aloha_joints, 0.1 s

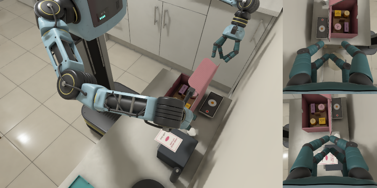R joints 63 31 -40 58 83 -94 20, 605 -205 179, 3 54 -84, 100 -5 0, 0, tips 19 -7 130, 19 6 130, -19 6 130, -19 -7 130. L joints 79 34 -73 56 -73 81 -160, 610 169 179, 1 -55 -84, -100 -2 0, 42, tips 19 36 135, 19 -22 134, -19 -7 131, -19 5 131. Torso joints 667. Base. Camera 686 -554 755, -36 49 -80, 82 57 -2
[1.372, 0.598, -1.277, 0.977, -1.268, 1.416, -2.801, 0.38, 0.019, 0.036, 0.135, 0.019, -0.022, 0.134, -0.019, -0.007, 0.131, -0.019, 0.005, 0.131, 1.107, 0.547, -0.700, 1.018, 1.451, -1.645, 0.346, 0.00, 0.019, -0.007, 0.130, 0.019, 0.006, 0.130, -0.019, 0.006, 0.130, -0.019, -0.007, 0.130, 0.667, 0.000, 0.000, 0.000]

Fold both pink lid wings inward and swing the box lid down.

[1.372, 0.598, -1.276, 0.977, -1.268, 1.416, -2.801, 0.51, 0.019, 0.046, 0.135, 0.019, -0.028, 0.135, -0.019, -0.003, 0.129, -0.019, 0.001, 0.129, 1.107, 0.547, -0.700, 1.018, 1.451, -1.645, 0.346, 0.00, 0.019, -0.005, 0.130, 0.019, 0.003, 0.129, -0.019, 0.003, 0.129, -0.019, -0.003, 0.129, 0.667, 0.000, 0.000, 0.000]
